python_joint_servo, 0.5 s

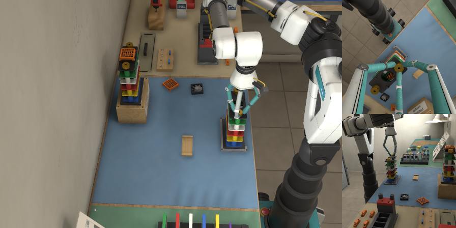R joints 102 40 -88 136 -78 91 -98, 269 -80 198, 0 0 -100, 97 23 0, 21, tips 0 -17 199, 14 8 199, -14 9 199. Torso joints 384. Base. Camera 435 868 1283, 5 -65 -76, -100 -4 -2
arm.servo_j([1.780, 0.703, -1.534, 2.366, -1.357, 1.582, -1.706])
arm.gripper.move(0.021)
arm.move_thumb(0.000, -0.017, 0.199)
arm.move_index(0.014, 0.008, 0.199)
arm.move_middle(-0.014, 0.009, 0.199)
torso.move(0.384)
base.move(0.000, 0.000, 0.000)

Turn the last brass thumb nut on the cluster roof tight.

arm.servo_j([1.849, 0.707, -1.628, 2.370, -1.353, 1.507, -0.451])
arm.gripper.move(0.006)
arm.move_thumb(0.000, -0.011, 0.197)
arm.move_index(0.005, 0.004, 0.196)
arm.move_middle(-0.005, 0.001, 0.195)
torso.move(0.390)
